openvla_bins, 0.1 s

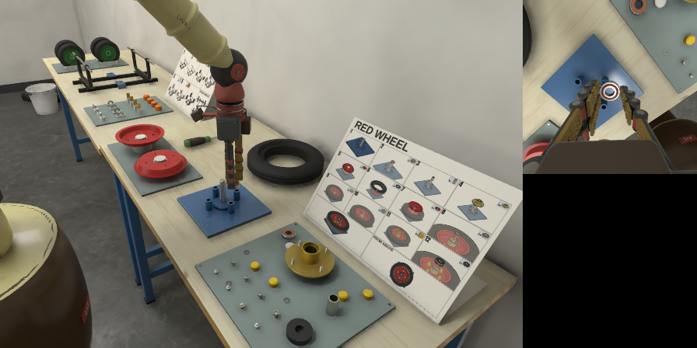R -74 8 929, -1 86 51, -9 50 -86, 33. Base. Camera 612, 3 -86 -52

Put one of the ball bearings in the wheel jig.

121 121 135 128 133 131 50 128 128 128
